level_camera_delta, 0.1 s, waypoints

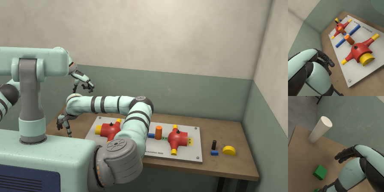R -339 711 1013, 0 100 -1, -73 0 69, 73, tips 13 -4 104, 18 82 106, 3 82 105. L -268 572 1139, 0 100 0, -100 0 -1, 48, tips 0 8 102, 13 -68 93, 5 -37 62. Base. Camera 760, 2 45 89, 100 -4 0

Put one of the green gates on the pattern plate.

R493499496501496501501t500500500i500500500m500500501 L500499500500500500500t500500499i500499500m500500500 B499501500
